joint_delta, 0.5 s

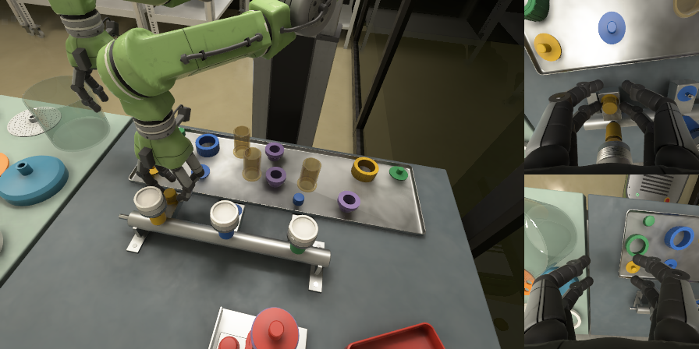R joints 15 -26 74 64 122 145 7, 441 -292 146, 0 0 -100, -19 98 1, 60, tips 18 -38 146, 18 38 146, -18 38 147, -18 -38 146. L joints -33 42 5 45 143 113 82, 561 -109 71, 0 0 -100, 7 100 0, 25, tips 19 21 147, 18 -20 147, -18 -23 146, -18 21 146. Torso joints 832. Base. Camera 852 132 518, -63 -14 -76, -27 96 4

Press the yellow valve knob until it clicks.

R500500500500500500500501t500500500i500500500m500500500r500499500 L499492521513478541484509t500504500i500495500m500498500r500504500 B500500500
